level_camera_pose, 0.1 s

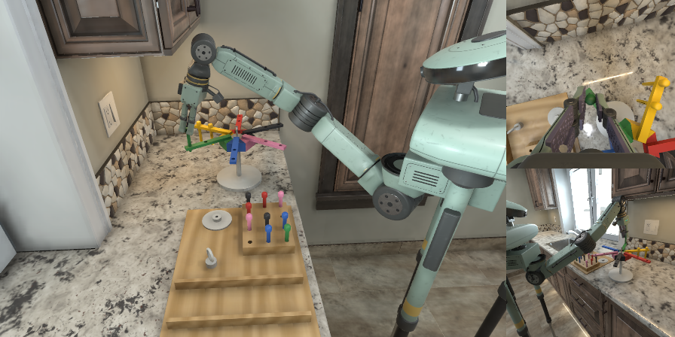R -213 398 912, -30 95 6, 20 0 98, 16. Base. Camera 654, -1 52 85, 100 2 0
R447600478470595506520500598016 B500500500

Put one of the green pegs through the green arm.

R447605478470595505520501598012
